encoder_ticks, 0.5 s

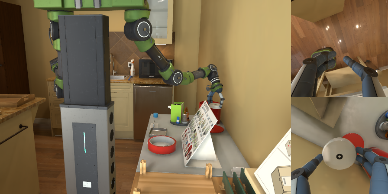R joints 46 37 62 -41 -100 -91, 445 -699 223, 0 -1 -100, 78 62 -1, 79, tips 0 -49 145, 12 47 147, -12 47 147. L joints 36 8 113 32 -95 135, 474 431 261, 0 1 -100, 94 -34 -1, 18, tips 0 18 146, 12 -16 146, -12 -17 146. Torso joints 786. Base. Camera -1253 -494 656, 96 16 -23, 17 -99 1
2570,2470,2751,1582,908,1008,79,0,-49,145,12,47,147,-12,47,147,2454,2135,3337,2409,971,3579,18,0,18,146,12,-16,146,-12,-17,146,786,0,0,2048

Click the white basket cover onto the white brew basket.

2433,2475,2745,1588,925,999,64,0,-35,144,12,34,146,-12,36,147,2455,2135,3338,2410,971,3579,18,0,18,146,12,-16,146,-12,-17,146,786,0,0,2048
